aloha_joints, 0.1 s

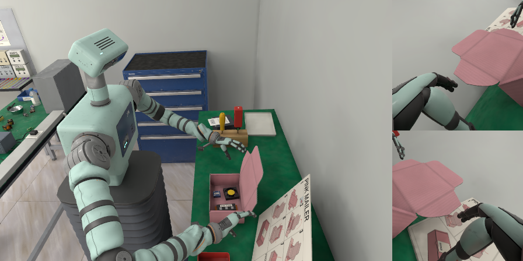R joints 37 66 -73 106 103 37 -55, 496 -201 937, 62 34 -71, 62 34 70, 81, tips 13 -11 103, 18 88 105, 3 90 106. L joints 10 46 -30 105 -3 -9 51, 496 195 936, 61 -34 -72, -63 34 -70, 81, tips 12 10 103, 18 -89 104, 3 -89 105. Torso joints 332. Base. Camera 416 -831 1745, -8 83 -55, 100 6 -6
[0.166, 0.795, -0.520, 1.839, -0.059, -0.159, 0.891, 1.00, 0.012, 0.010, 0.103, 0.018, -0.089, 0.104, 0.003, -0.089, 0.105, 0.646, 1.147, -1.270, 1.853, 1.806, 0.643, -0.963, 1.00, 0.013, -0.011, 0.103, 0.018, 0.088, 0.105, 0.003, 0.090, 0.106, 0.332, 0.000, 0.000, 0.000]

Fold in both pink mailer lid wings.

[0.150, 0.777, -0.498, 1.833, -0.074, -0.149, 0.882, 1.00, 0.012, 0.010, 0.104, 0.018, -0.089, 0.105, 0.003, -0.089, 0.105, 0.651, 1.137, -1.271, 1.844, 1.820, 0.649, -0.983, 1.00, 0.013, -0.010, 0.103, 0.018, 0.088, 0.105, 0.004, 0.089, 0.106, 0.333, 0.000, 0.000, 0.000]
